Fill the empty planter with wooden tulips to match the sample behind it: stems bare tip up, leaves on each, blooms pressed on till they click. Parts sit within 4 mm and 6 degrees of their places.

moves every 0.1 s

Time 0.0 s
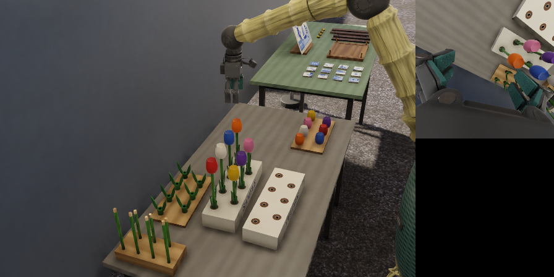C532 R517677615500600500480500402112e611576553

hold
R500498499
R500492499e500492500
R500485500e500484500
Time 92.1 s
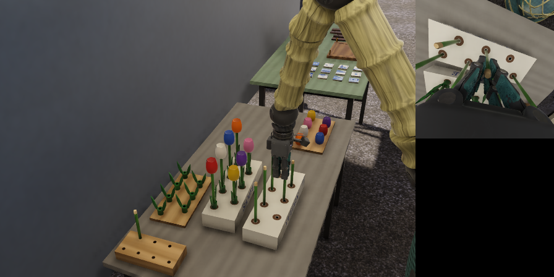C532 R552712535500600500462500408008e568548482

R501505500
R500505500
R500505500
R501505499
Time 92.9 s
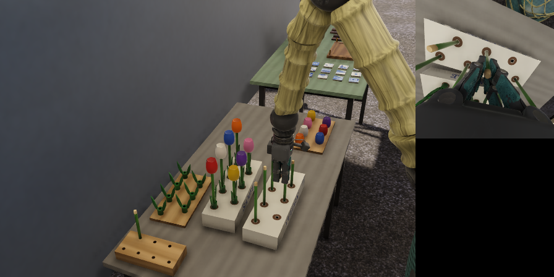C532 R552717535500600500462500408008e567550487

R500505499
R500505500
R500505500
R500505500
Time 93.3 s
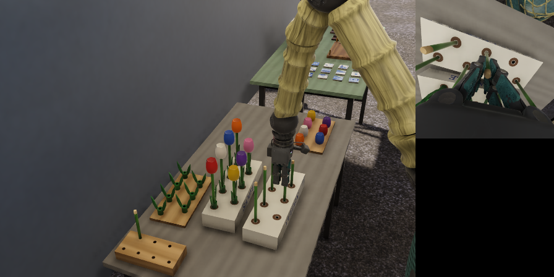C532 R552720535500600500462500408008e566551490

R500505499
R500505499
R500505500
R500504500
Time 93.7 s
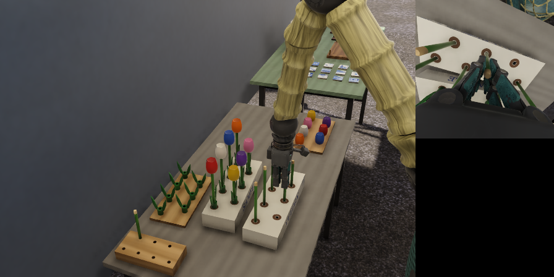C532 R552722535500600500462500408008e566553493

hold
hold
hold
hold
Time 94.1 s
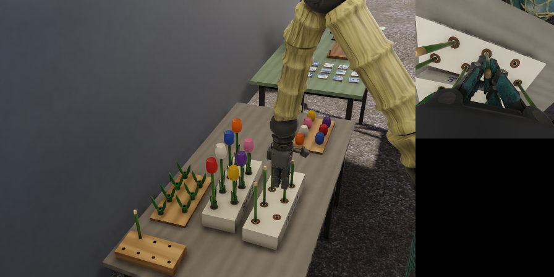C532 R552723535500600500462500408008e566553493

R500500500500500500516
hold
hold
hold
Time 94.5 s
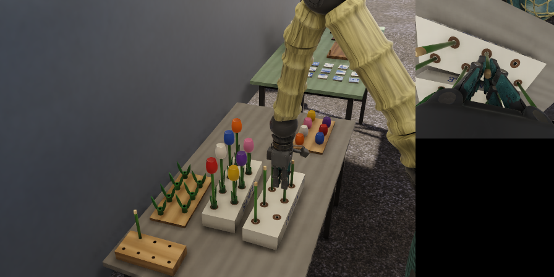C532 R552723535500600500462500408008e566553493

hold
hold
hold
hold
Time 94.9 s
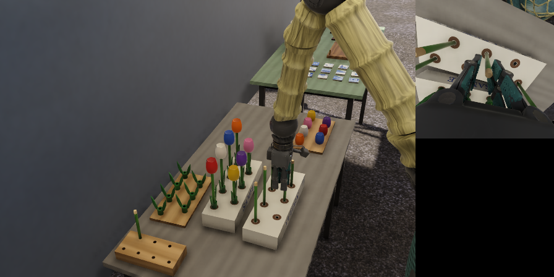C532 R552723535500600500462500408024e566553493

hold
hold
hold
hold
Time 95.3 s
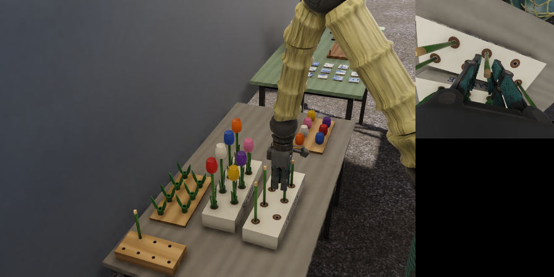C532 R552723535500600500462500408025e566553493

R500491499
R500482499e502491478
R501472499e505487469
R500464499
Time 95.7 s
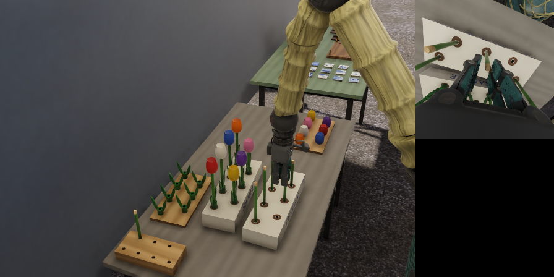C532 R552716535500600500462500408025e567550485

R497455499
R492449498
R482450494
R470456491e499496449
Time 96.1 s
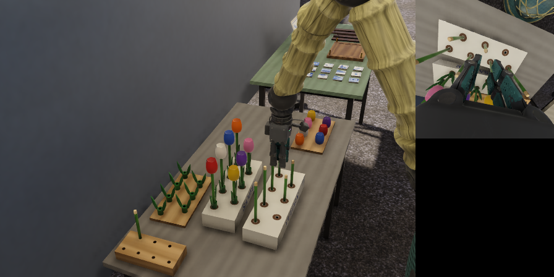C532 R548695534499600500462500408025e573542465

R460465489e490503456
R453474488e487506465
R449481487e484509473
R448486486e482512478
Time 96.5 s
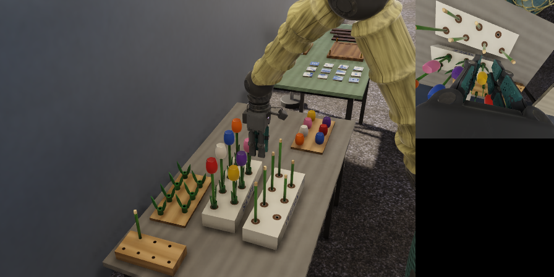C532 R529682529500600500462500408025e567545448

R446490486e481513483
R446494485e479515486
R445497485
R445499486
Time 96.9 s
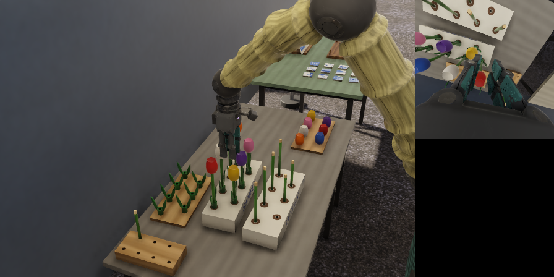C532 R506679523501600500462501408024e558551440

R446501486e477518493
R446503486e476520493
R445504485e476521495
R446505485e476522497
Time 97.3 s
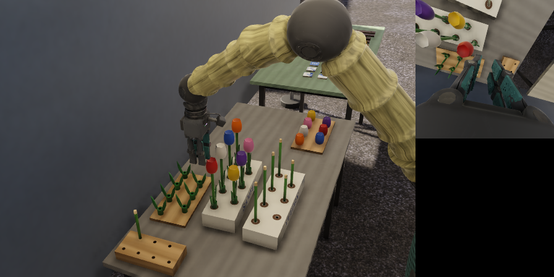C532 R482680517501600500462501408024e547560437

R447506486e476523498
R446508486e475525500
R446511486e475526502
R447513486e475528504
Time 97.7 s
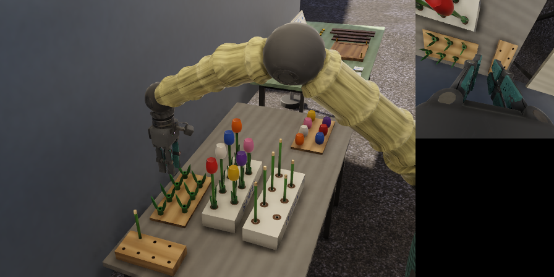C532 R459683510501600500462501408025e536571437

R450516487e475529505
R453519488e476530506
R459522490e478530506
R465524492
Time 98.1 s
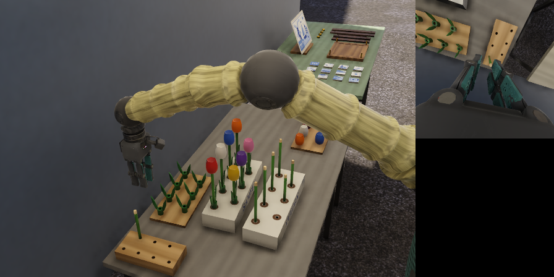C532 R438691505501600500462501408025e526584439

R471527493
R478530495
R486532497
R492530499
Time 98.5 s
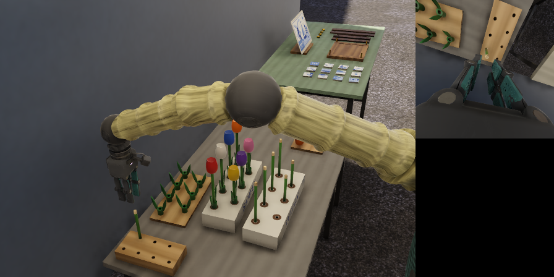C532 R429701502501600500462500408025e519595441

R497522500e493513500
R500514500
R501506499
R501502500
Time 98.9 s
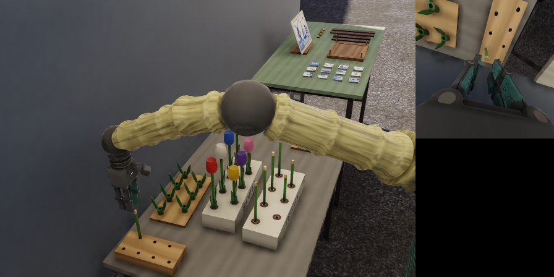C532 R428710502500600500462500408025e517599442

hold
hold
hold
hold
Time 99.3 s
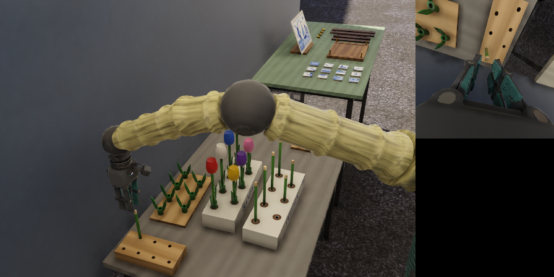C532 R428711502500600500462500408025e517599442

R501505499
R501513499
R501522500
R500527500
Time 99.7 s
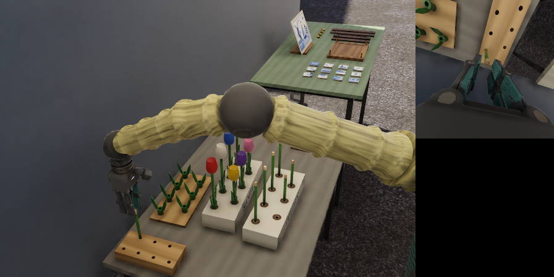C532 R428714502500600500462500408025e515602442

R500526500
R500522500
R501515499
R501509499
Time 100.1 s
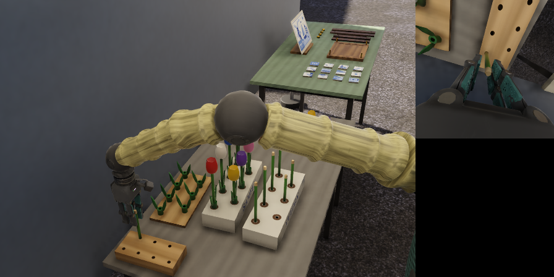C532 R428726502500600500462500408024e513607444

R500504500
hold
hold
R501499500500500500475
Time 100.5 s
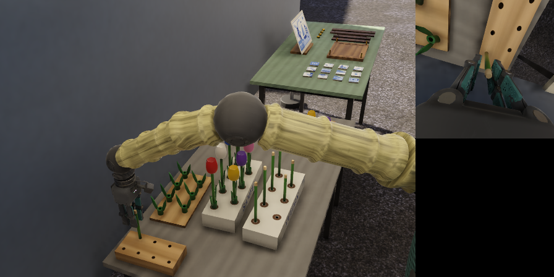C532 R428727502500600500462500408024e513607444

hold
hold
hold
hold
